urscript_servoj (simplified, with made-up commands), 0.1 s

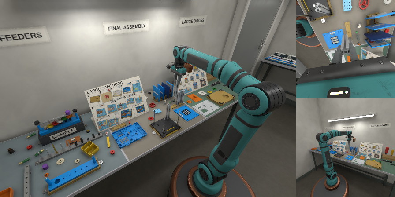R joints 23 -10 102 0 88 80, 517 -196 256, 0 0 -100, 97 -23 0, 21. Base. Camera 13 672 771, 56 -61 -56, -73 -68 1
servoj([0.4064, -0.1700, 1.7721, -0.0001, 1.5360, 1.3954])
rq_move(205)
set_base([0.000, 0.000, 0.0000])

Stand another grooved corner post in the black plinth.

servoj([0.3554, -0.2381, 1.7527, 0.0000, 1.6248, 1.4464])
rq_move(254)
